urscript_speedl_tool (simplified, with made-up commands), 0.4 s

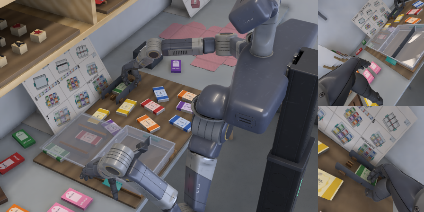R -126 1133 1609, 0 100 0, -87 0 49, 24, tips 15 26 124, 24 65 126, 6 65 126, -10 40 66, -21 39 60. L -168 1015 899, 0 100 0, 64 0 -76, 96, tips 15 12 123, 21 -106 124, 4 -106 125, -13 -107 122, -28 -104 102. Base. Camera 1188, 0 62 79, 100 0 0

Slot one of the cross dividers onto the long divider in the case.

right: speedl(in_tool([0.000, 0.001, 0.027, 0.00, 0.00, 0.00]), a=5)
right: rq_move(233)
right: set_thumb([0.000, 0.019, 0.002])
right: set_index([0.000, -0.022, 0.000])
right: set_middle([0.000, -0.021, 0.000])
right: set_ring([0.000, 0.000, 0.000])
right: set_little([0.000, 0.000, 0.000])
left: speedl(in_tool([0.000, 0.000, 0.000, 0.00, 0.00, 0.00]), a=5)
left: rq_move(0)
left: set_thumb([0.000, 0.000, 0.000])
left: set_index([0.000, 0.000, 0.000])
left: set_middle([0.000, 0.000, 0.000])
left: set_ring([0.000, 0.000, 0.000])
left: set_little([0.000, 0.000, 0.000])
set_base([0.000, 0.000, 0.000])
